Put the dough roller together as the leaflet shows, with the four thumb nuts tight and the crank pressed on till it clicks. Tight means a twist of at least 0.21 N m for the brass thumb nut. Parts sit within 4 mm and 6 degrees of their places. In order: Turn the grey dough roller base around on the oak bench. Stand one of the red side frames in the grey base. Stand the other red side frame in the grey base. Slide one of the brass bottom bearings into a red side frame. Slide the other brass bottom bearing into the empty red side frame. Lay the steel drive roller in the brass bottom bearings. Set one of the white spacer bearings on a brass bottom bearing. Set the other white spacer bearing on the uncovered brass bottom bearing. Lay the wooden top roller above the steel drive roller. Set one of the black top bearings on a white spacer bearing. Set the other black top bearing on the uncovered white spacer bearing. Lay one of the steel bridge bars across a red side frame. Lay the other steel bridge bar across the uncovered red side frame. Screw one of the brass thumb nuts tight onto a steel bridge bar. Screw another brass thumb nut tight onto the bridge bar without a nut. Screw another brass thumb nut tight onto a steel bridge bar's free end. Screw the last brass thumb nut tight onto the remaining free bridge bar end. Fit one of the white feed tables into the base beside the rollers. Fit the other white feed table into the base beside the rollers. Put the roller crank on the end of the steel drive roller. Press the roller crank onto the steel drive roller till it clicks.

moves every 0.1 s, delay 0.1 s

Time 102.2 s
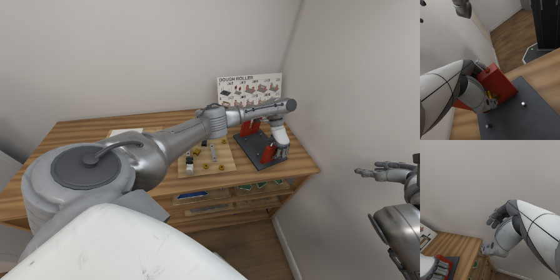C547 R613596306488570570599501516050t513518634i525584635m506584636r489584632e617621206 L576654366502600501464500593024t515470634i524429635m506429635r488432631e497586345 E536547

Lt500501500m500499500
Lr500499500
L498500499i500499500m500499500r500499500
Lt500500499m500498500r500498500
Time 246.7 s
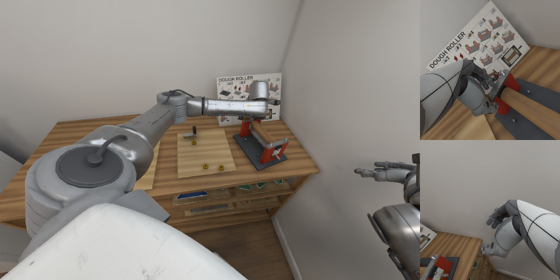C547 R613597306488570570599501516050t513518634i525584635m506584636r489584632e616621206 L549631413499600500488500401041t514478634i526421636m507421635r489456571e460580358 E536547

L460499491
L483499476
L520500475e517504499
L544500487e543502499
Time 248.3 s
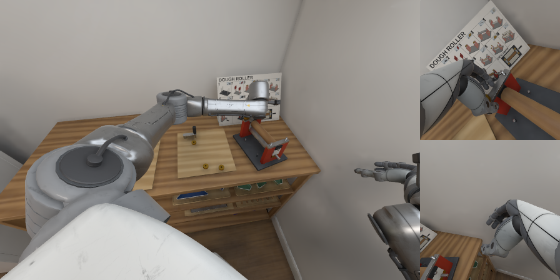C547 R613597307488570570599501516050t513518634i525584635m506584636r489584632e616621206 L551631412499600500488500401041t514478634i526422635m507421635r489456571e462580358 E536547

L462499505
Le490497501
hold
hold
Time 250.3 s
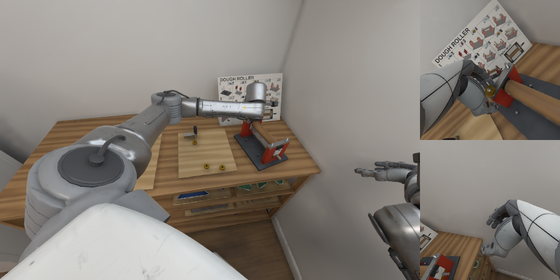C547 R614596307488571570599501516050t513518634i525584635m506584636r489584632e618621206 L551631407500600500489500401043t514478634i526420636m506417636r489456571e459581358 E536547

L481497521e490493503
L456497511e464493504
L459499491
L483499477
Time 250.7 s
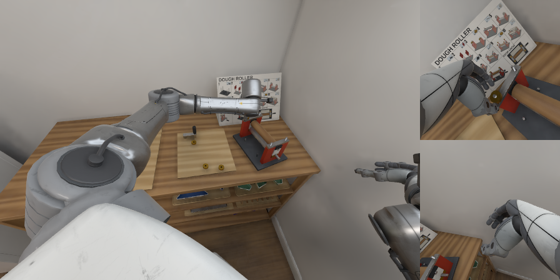C547 R613596306488570570599501516050t513518634i525584635m506584636r489584632e617621206 L542630413499600500489500401042t514479634i526421636m507421635r489456571e456579359 E536547

L520500476
L544500487
L541500505
L518499519
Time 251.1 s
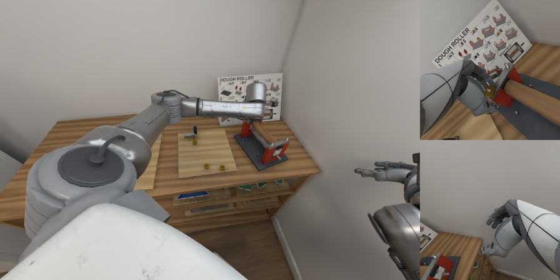C547 R614596307488571570599501516050t513518634i525584635m506584636r489584632e618621206 L551631407500600500489500401043t514478634i526420636m506417636r489456571e459581358 E536547

L481497522
L457498511e465495503
L460499491
L482499477
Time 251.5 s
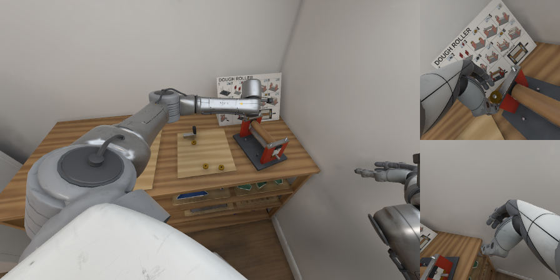C547 R613596306488570570599501516050t513518634i525584635m506584636r489584632e617621206 L542631413499600500489500401042t514479634i526421636m507421635r489456571e456580358 E536547

L520500476
L544500487
L542499505
L519498519
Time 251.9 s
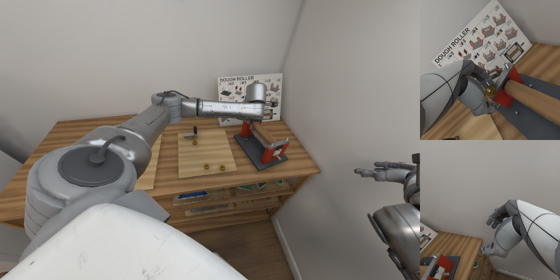C547 R614597307488571570599501516050t513518634i525584635m506584636r489584632e617621206 L552631408499600500489500401042t514478634i526420636m507419636r489456571e462581357 E536547

L481497521e490494503
L456498511e464495504
L459499491
L483499477
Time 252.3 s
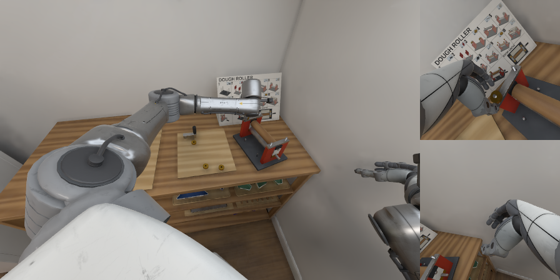C547 R614596306488570570599501516050t513518634i525584635m506584636r489584632e618621206 L541630412500600500489500401041t514479634i526421636m507421635r489456571e452579358 E536547

L520500476
L544500487
L542499505
L520498518
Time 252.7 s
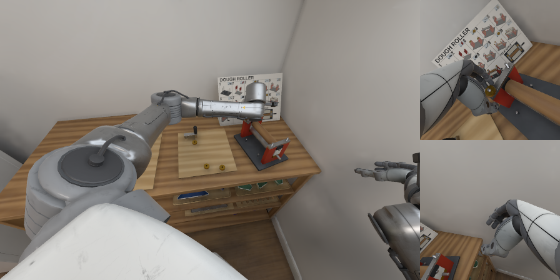C547 R614596307488571570599501516050t513518634i525584635m506584636r489584632e618621206 L551631407500600500490500401043t514478634i526419636m506418636r489456571e459581358 E536547

L485498518e493494502
L465498507e471495503
L475498495
L498498490
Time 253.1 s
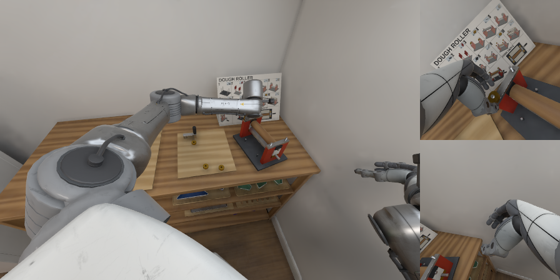C547 R613596306488570570599501516050t513518634i525584635m506584636r489584632e617621206 L544631413499600500489500401041t514479634i526421636m507421635r489456571e457579358 E536547

L510499491
hold
L502499498
hold
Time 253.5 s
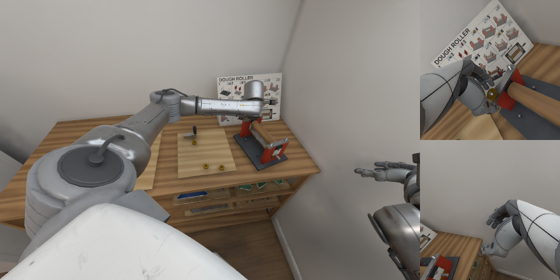C547 R613597307488570570599501516050t513518634i525584635m506584636r489584632e617621206 L546631410499600500489500401041t514478634i526421636m507421635r489456571e457580358 E536547

hold
hold
hold
L500500500
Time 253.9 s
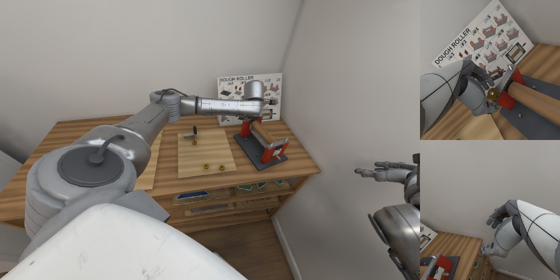C547 R614596306488570570599501516050t513518634i525584635m506584636r489584632e618621206 L547630410500600500489500401041t514478634i526421636m507421635r489456571e457580358 E536547

hold
hold
hold
L487499500
L477500499
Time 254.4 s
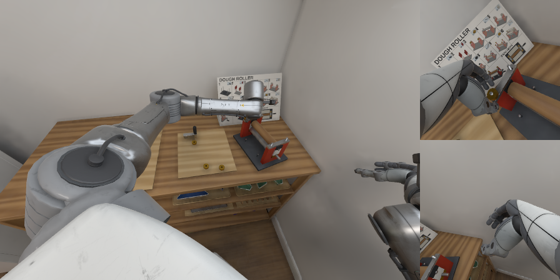C547 R614596306488570570599501516050t513518634i525584635m506584636r489584632e617621206 L547631410500600500489500401041t514478634i526421636m507421635r489456571e457580358 E536547

L479500493500501499500
L494499487
L521499486500500500500
L543499492
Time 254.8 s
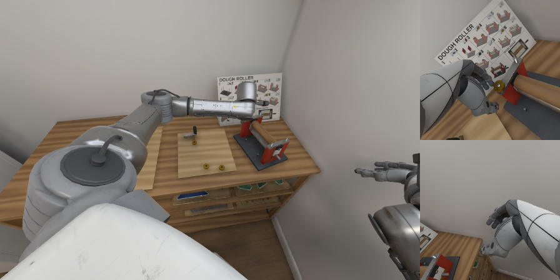C547 R614596306488570570599501516050t513518634i525584635m506584636r489584632e618621206 L540631408501600500488500401041t514478634i526421636m507421635r489456571e450580358 E536547

L541499506e544498499
L519499519i500505499e525494500
L485497518i500501500e493495502
L464498506e471499502
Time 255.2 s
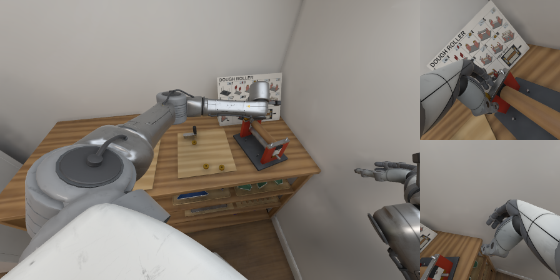C547 R613597307488570570599501516050t513518634i525584635m506584636r489584632e616621206 L552631411500600500489500401041t514478634i526421635m507420635r489456571e462580358 E536547

L474499495i500499500e479501501
L498498491
L510499492
hold
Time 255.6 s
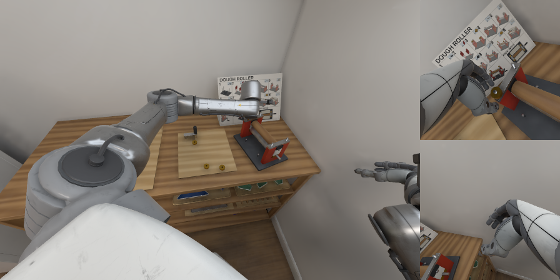C547 R614596306488570570599501516050t513518634i525584635m506584636r489584632e619621206 L546631411501600500488500401041t514478634i526421635m507421635r489456571e457580358 E536547

hold
hold
L498498499
hold
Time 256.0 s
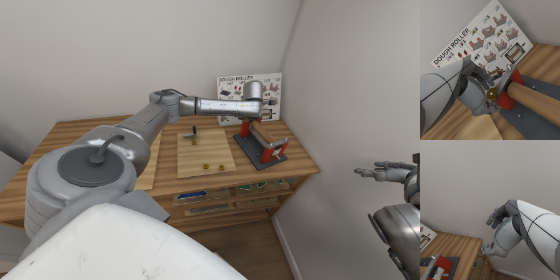C547 R613596306488570570599501516050t513518634i525584635m506584636r489584632e617621206 L546631410500600500489500401041t514478634i526421635m507421635r489456571e456580358 E536547

Lt501497500i500503500m500504500
L501500499t501495500i500504500m500505500
Li500504500m500505500
Lt501496500i500504500m500505500
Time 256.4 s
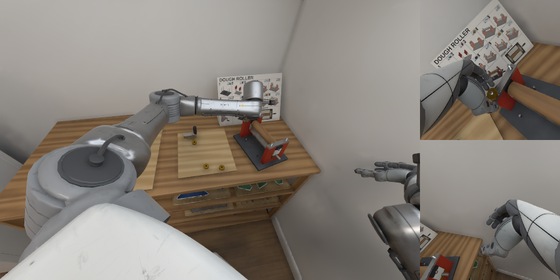C547 R614596307488570570599501516050t513518634i525584635m506584636r489584632e617621206 L547631410500600500488500401035t514475634i526423635m507424635r489456571e457580358 E536547

L499499499t501496500i500504500m500505500
Li500504500m500505500
Lt501496500i500504500m500502500
Lt501496500i500505500m500500499
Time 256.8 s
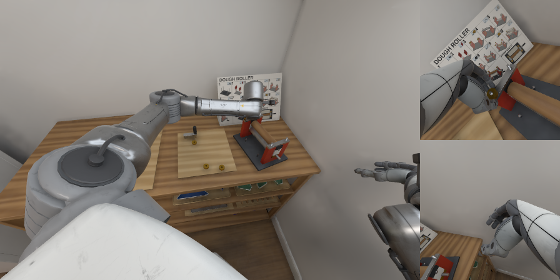C547 R614596306488570570599501516050t513518634i525584635m506584636r489584632e617621206 L547631410500600500489500401025t515471634i526428635m507429636r489456571e457580358 E536547

Lt500501500i499500500m500501499
Lt501485496i499508498m500510497r500500499
Lt503471489i498515495m499516494r500500497
Lt503470488i498516494m499516493
Lt503468487i497517494m499516493r500500497
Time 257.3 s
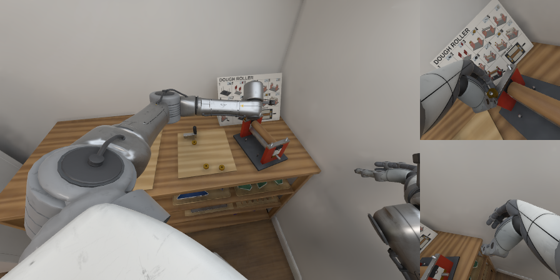C547 R614596306488570570599501516050t513518634i525584635m506584636r489584632e617621206 L547631410500600500489500401020t516467634i526430635m506432635r489456569e457580358 E536547

Lt503468487r500500497
Lt503467486m500516493r500500497
Lt503466485i498518493m500517492r500500497
L500499499500503500500t504464484i497519493m499518492r500499497
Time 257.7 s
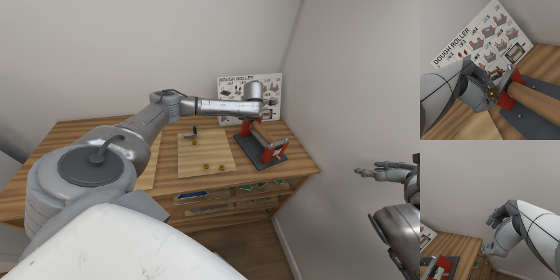C547 R614596306488570570599501516050t513518634i525584635m506584636r489584632e617621206 L547631410500600500488500401019t516467634i525430635m506432635r489456566e457580358 E536547

L500499498500509500500t504460481i497521492m498520491r500499497
L500499498500513500500t505460480i496521492r500499497
L499499499500515500500t504460480r500499498
L498499499500515500500t503465483i497519493m502518491r500499498
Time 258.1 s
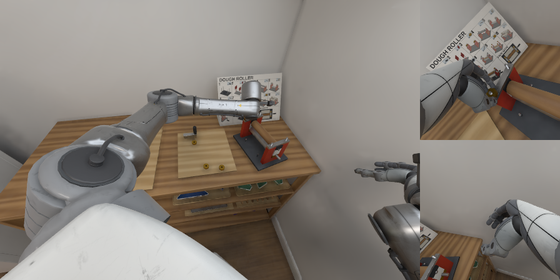C547 R614596307488570570599501516050t513518634i525584635m506584636r489584632e617621206 L547631410500600500478500402018t516466633i526431635m504433635r489455562e455579358 E536547

L498499499500515499500t502469487i498517494m503516493r500499499
L499498500500515499500t503465484i497520493m502518492r500499499
L499499499499516500500t503461481i496521492m500521490
L500499499499516500500t503461481
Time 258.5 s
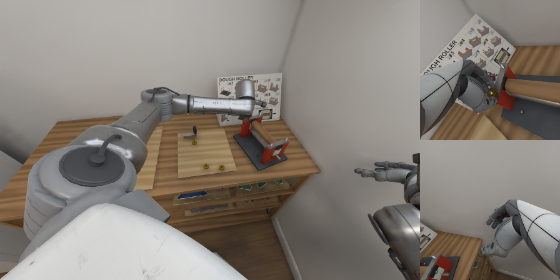C547 R614596307488570570599501516050t513518634i525584635m506584636r489584632e617621206 L546631410500600500458501409018t516466633i527431635m506432635r489454560e450578358 E536547

L500499499500515500500t503461481
L499498499500515500500t503461481e495492502
L499499499500516500500t503461481
L499499499500516500500t503462481i496521491
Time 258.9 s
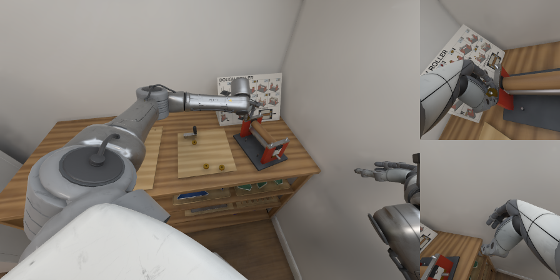C547 R614596307488570570599501516050t513518634i525584635m506584636r489584632e617621206 L546631410500600500440500420017t516465633i527431635m503433635r489453560e447576359 E536547

L499498499500516499500t503462481
L500498499500516499500t502462481
L500498499500516500500t502462481
L500498499500515500500t502462481
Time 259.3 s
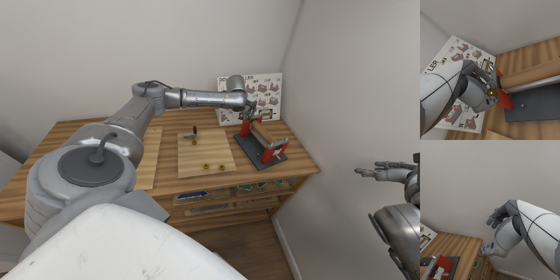C547 R614596307488570570599501516050t513518634i525584635m506584636r489584632e618621206 L546631410501600500424501435017t516465633i527432635m503433635r489453560e444573359 E536547

L500498499500516500500t502462481i495522491
L500498499499516500500t502462481
L500498498499516500500t502462481
L500498498500513500500t501462481
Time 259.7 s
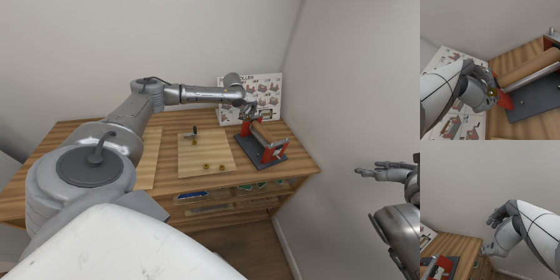C547 R614596307488570570599501516050t513518634i525584635m506584636r489584632e618621206 L546631410500600500412500453017t516465633i525431635m503433635r489453560e444570360 E536547

Lt501462481
Lt501462481
Lt500462481
L501498498500502500500t500462481m503520489
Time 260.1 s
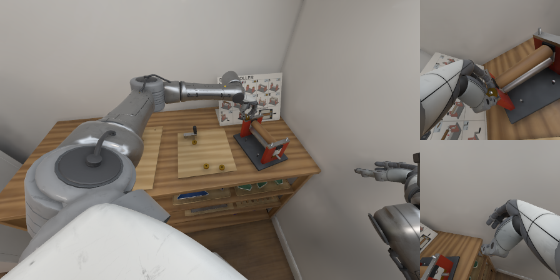C547 R614596306488571570599501516050t513518634i525584635m506584636r489584632e618621206 L546631410501600500408500462017t516465633i525430635m503433635r489453560e445569360 E536547

Lt500462481
Lt500462481
Lt499462481m502520490
L500499497t499480493i498512496m501510496
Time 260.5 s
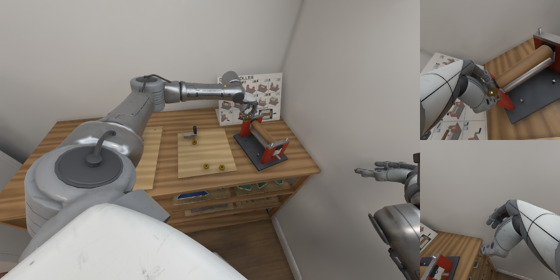C547 R614596306488571570599501516050t513518634i525584635m506584636r489584632e618621206 L546631410501600500407501462018t516466633i525430635m504433635r489453560e445569360 E536547

L500500497t500499500i499500500m499500500
Lt500500499i500499500
Lt500500499m500499500
L501496498t500500499i499500500e505496501
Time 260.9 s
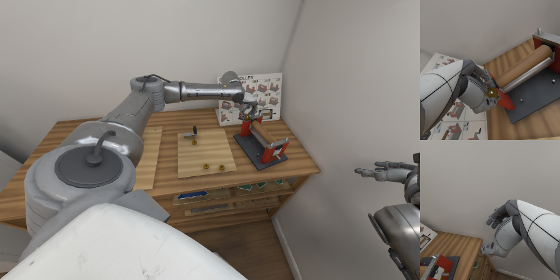C547 R614596306488570570599501516050t513518634i525584635m506584636r489584632e618621206 L546631410501600500407501463022t516468633i526428635m503431635r489453560e445569360 E536547

L501487497t500501500i499499500m501499500e504491502
L496481491500500501500t499504501i500495500m501496500r500500501
L487481479500498501500t499509501i501492500m501491499r500502505
L478488466500497500500i501493500m502492500r500503507
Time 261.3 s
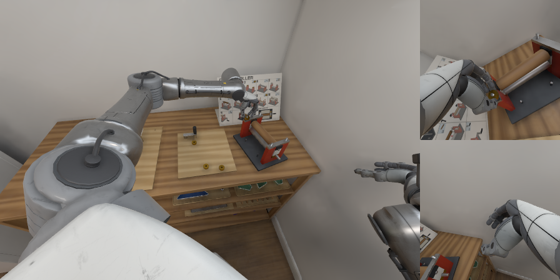C547 R613597306488570570599501516050t513518634i525584635m506584636r489584632e617621206 L545627408500600500407500463028t515471633i525425635m504428635r489454561e443566361 E536547

L472497456500496500500i500497500m502495500r500503507
L468505449499495500500r500501506
L466511446499494500500i500501500
L466515445499494500500m501500500
